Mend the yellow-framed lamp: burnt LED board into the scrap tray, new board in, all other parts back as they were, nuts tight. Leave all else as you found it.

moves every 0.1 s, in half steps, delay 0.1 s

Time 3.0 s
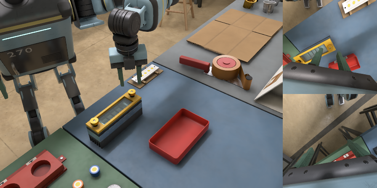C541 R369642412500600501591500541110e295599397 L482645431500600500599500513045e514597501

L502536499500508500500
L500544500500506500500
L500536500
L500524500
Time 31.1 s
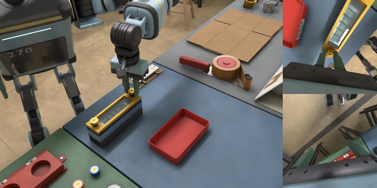C541 R369642412500600501591500541110e295599397 L482655431500600500406500534024e514598501

L500500500500398500500e498490501
L500500500500396500500
L500500500500396500500
L500500500500396500500e497490499
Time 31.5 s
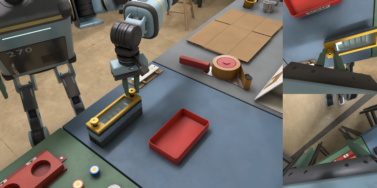C541 R369642412500600501591500541110e295599397 L482655431500600500410500457024e514596501

L500500500500396500500
L502500499500396500500
L502500499500396500500e498486504
L500498500500398500500
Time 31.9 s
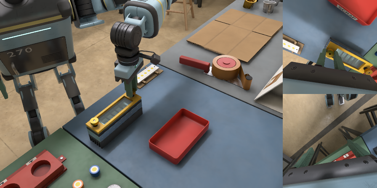C541 R369642412500600501591500541110e295599397 L482655431500600500467500406024e513595501

L500498500500402500500
L500496500500428500500
L500494500500460500500
L500494500500482500500
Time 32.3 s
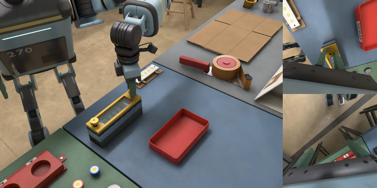C541 R369642412500600501591500541110e295599397 L482654431500600500525500403024e513593501

hold
hold
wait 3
L500502500
hold
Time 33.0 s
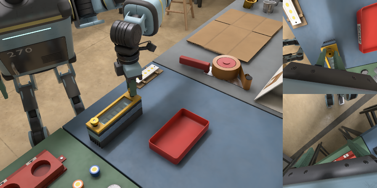C541 R369642412500600501591500541110e295599397 L482654431500600500532500405024e513592501

hold
hold
L500490500500502500500
L501476502500508500500
L504460507500526500500
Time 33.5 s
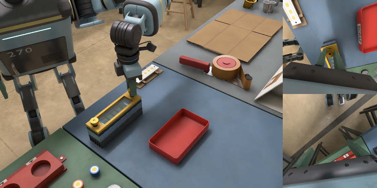C541 R369642412500600501591500541110e295599397 L482653431500600500532500405024e513592502

L512454514500544500500e502486521
L529484531500554500500e510502537
L543526548500558500500e521526556
L552548559500560500500
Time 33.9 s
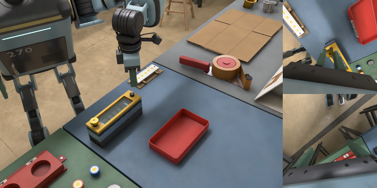C541 R369642412500600501591500541110e295599397 L485646434500600500503500400024e514591506

L555552559500562500500
L550556556500562500500
L540560545500562500500
L526572528502560499500
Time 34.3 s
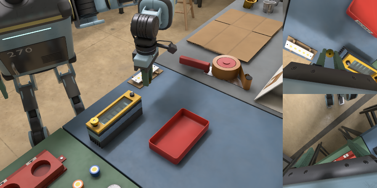C541 R369642412500600501591500541110e295599397 L497658447499600500458500409024e518601521

L513580515501554497500e503524512
L503568505499542498500e502516503
L501550502500530500500e501512494
L500532500500516500500e501510494
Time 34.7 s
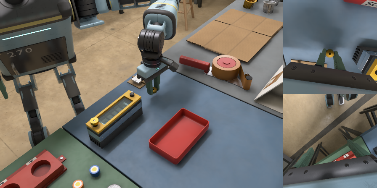C541 R369642412500600501591500541110e295599397 L500674451500600500425500433024e519606525

L502520499e499504496
hold
L500504500500500500500
hold
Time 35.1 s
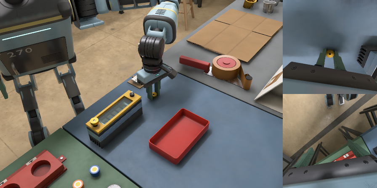C541 R369642412500600501591500541110e295599397 L500678451500600500421500439024e519607525

hold
L500502500
L500500500500500500510
L500498500
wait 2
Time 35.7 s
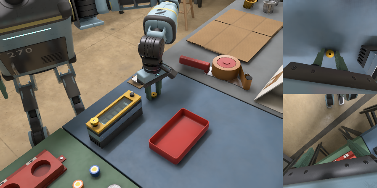C541 R369642412500600501591500541110e295599397 L500678451500600500421500439034e519607525

L500498500
L500488500
L500474500500504500500
L500450500500526500500
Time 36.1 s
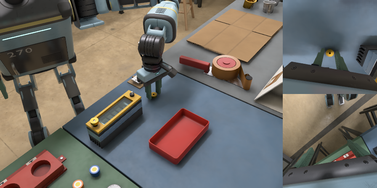C541 R369642412500600501591500541110e295599397 L500676451500600500420500439034e519607525

L499428498500550500510
L495416496500564500500
L492412491500570500500
L483428478500572500500e494468473
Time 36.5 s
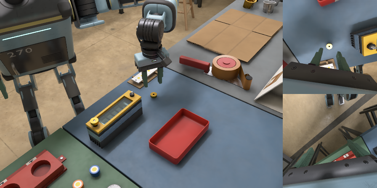C541 R369642412500600501591500541110e295599397 L500660451500600499403500474044e519604526

L472448466500570500500e492464460
L460468455502570499500
L451484446502570499500
L445494436500572500500
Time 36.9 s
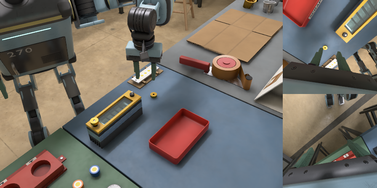C541 R369642412500600500591500541110e295599397 L492650442500600500404500528044e517597518

L440496429498574501500
L436498427500574500500
L436498427500572500500e466486414
L436498427500572500500e462488419
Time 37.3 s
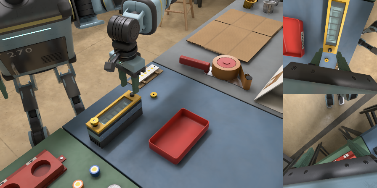C541 R369642412500600501591500541110e295599397 L481649429500600500429500570044e513595499

L436496427498574501500e458494420
L436496427498574501500
L437496429499572498500
L441498434499568498500
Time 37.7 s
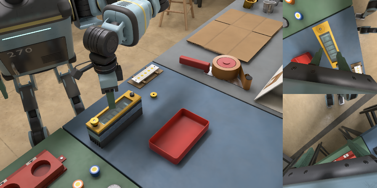C541 R369642412500600501591500541110e295599397 L465648411500600500484500599044e503593481

L447498439500562500500
L464498457498544501500
L479502476498526501500
L490500490500512500500
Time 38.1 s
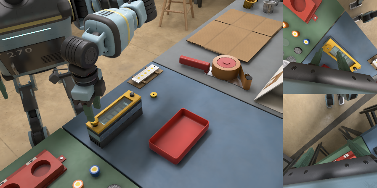C541 R369642411500600501591500541110e295599397 L455648400500600500524500597044e493595468

L498500497500504500500
L500500500
hold
L500500500500502500500
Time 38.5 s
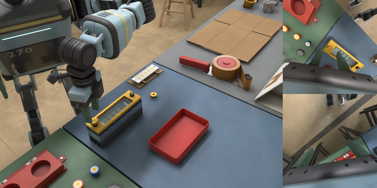C541 R369642412500600501591500541110e295599397 L454648399500600500528500596044e491595467

L500506500499510498500
L500516500499516498500
L500524500500516500500
L500526500500512500500
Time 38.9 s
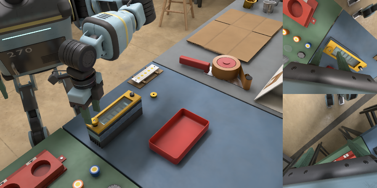C541 R369642412500600501591500541110e295599397 L454650399500600500535500593044e492596467

L500522500500506500500
L500518500e499500498
L500512500e499500498
Le499500498
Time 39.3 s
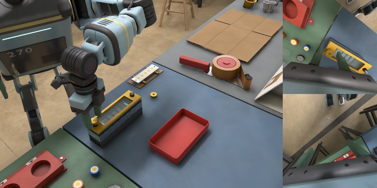C541 R369642412500600501591500541110e295599397 L454655399500600500539500592044e492598466

hold
L500500500
L500500500500500500476
hold
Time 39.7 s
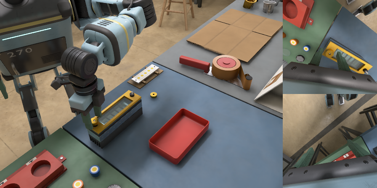C541 R369642412500600501591500541110e295599397 L454655399500600500539500592044e492598466

hold
hold
L500500500500498500500
L500500500500478500495
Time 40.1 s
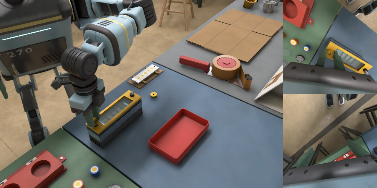C541 R369642412500600501591500541110e295599397 L454655399500600500539500592024e492598466

L500500500500454500500
L500500500500428500500
L500500500500408500500
L500500500500398500500e496486501
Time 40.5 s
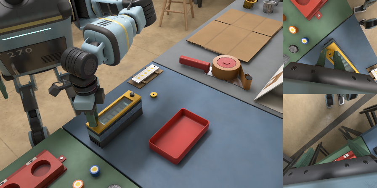C541 R369642412500600501591500541110e295599397 L454655399500600500498500600023e492597466

L500500500498396501500
L500500500498396501500
L498500501500396500500
L498500501500396500500e496486501
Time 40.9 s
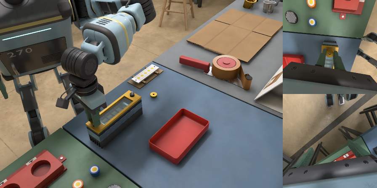C541 R369642412500600501591500541110e295599397 L454655399500600500427500569023e491595466

L498500501501396502500
L498500501501396502500
L498500501498396501500e495482503
L498500501498398501500
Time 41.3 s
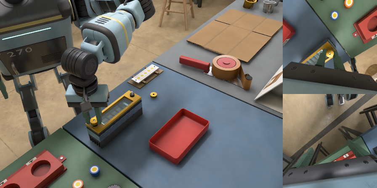C541 R369642412500600501591500541110e295599397 L454655399500600500400500496023e490593466

L497500502501398502500
L497500502501396502500
L498500501501396502500e491480501
L497498499500396500500
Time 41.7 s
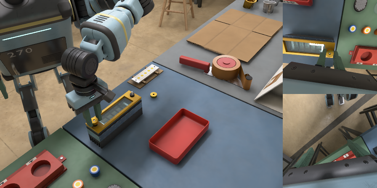C541 R369642412500600501591500541110e295599397 L454655399500600500432500426023e489589467

L497498499500396500500
L497498499498396501500
L497498499498398501500
L497498499498398501500
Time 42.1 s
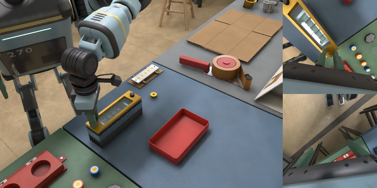C541 R369642412500600501591500541110e295599397 L454655399501600500505500400023e487585467

L496498498498402501500e487478502
L496498498498428501500
L496498498498460501500
L498498497498482501500
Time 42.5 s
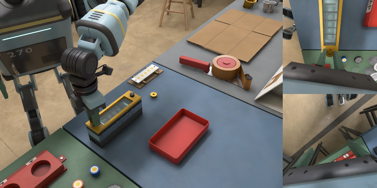C541 R369642412500600501591500541110e295599397 L454655399501600500562500422023e485581467

hold
hold
L500500500500500500500
hold
hold
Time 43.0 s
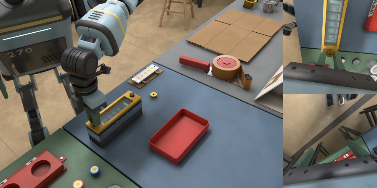C541 R369642412500600501591500541110e295599397 L454655399501600501566500425023e484581467

hold
L499500498498526501511
L498498497498552501500
L499498498500578500500
L500500500500598500500
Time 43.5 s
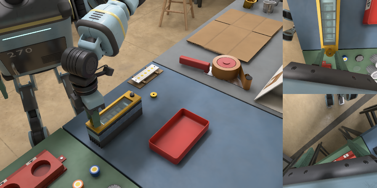C541 R369642412500600501591500541110e295599397 L454655399500600500556500417034e485582467

L500502500500608500500
L501502502499610498500
L500500500499610498500e507512500
L500500500502610499500
